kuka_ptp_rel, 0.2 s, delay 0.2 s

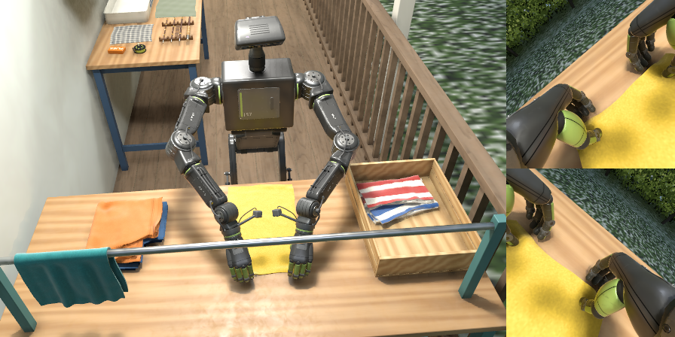R joints 87 16 -117 56 81 -29 45, 675 -84 817, 1 12 -99, 98 21 3, 32, tips 15 23 124, 21 70 125, 4 70 125, -12 71 122, -27 73 109. L joints 75 18 -90 56 63 -42 39, 674 70 817, 1 -13 -99, -98 20 -3, 31, tips 15 -24 124, 21 -70 125, 4 -70 125, -12 -71 121, -27 -73 109. Torso joints 393. Base. Camera 1617 -79 2119, -75 2 -66, 6 100 -3

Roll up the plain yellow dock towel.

R: PTP_REL {A1 0.27, A2 0.48, A3 -0.30, A4 1.16, A5 -1.04, A6 0.06, A7 1.33}
R: GRIP(20.9)
R: SET_thumb({thumb_x -1.0, thumb_y 0.3, thumb_z 0.0})
R: SET_index({index_x 0.0, index_y -2.2, index_z 0.0})
R: SET_middle({middle_x 0.0, middle_y -2.2, middle_z 0.0})
R: SET_ring({ring_x 0.0, ring_y -3.3, ring_z 0.0})
R: SET_little({little_x -0.1, little_y -2.8, little_z 0.0})
L: PTP_REL {A1 -0.02, A2 0.47, A3 -0.08, A4 0.98, A5 -0.52, A6 -0.17, A7 0.73}
L: GRIP(20.3)
L: SET_thumb({thumb_x -0.6, thumb_y -1.5, thumb_z 0.1})
L: SET_index({index_x 0.0, index_y 1.7, index_z 0.1})
L: SET_middle({middle_x 0.0, middle_y 1.8, middle_z 0.0})
L: SET_ring({ring_x 0.0, ring_y 2.3, ring_z 0.0})
L: SET_little({little_x -0.1, little_y 2.3, little_z 0.0})
